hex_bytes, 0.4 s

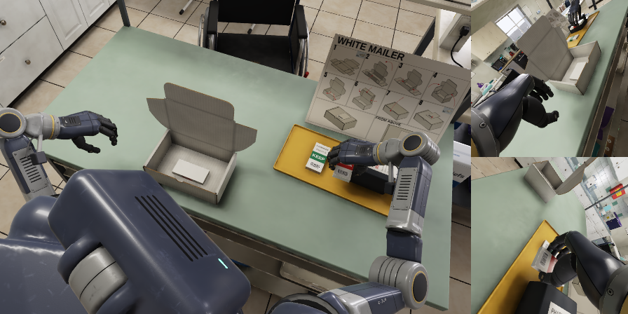R 349 821 491, 3 98 17, -93 -4 37, 45, tips 15 14 124, 21 73 125, 4 74 125, -12 71 121, -27 70 109. L -328 757 513, 23 97 12, -85 26 -46, 33, tips 15 -22 124, 21 -71 125, 4 -71 125, -13 -71 122, -27 -73 109. Base. Camera 1753, 3 84 54, 100 -4 0

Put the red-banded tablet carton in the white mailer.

9F79F255E83581CA22AFD7EF7FB800800800800800800800800800800800800800800800800800800800A7E800800800800800800800800800800800800800800800800800800
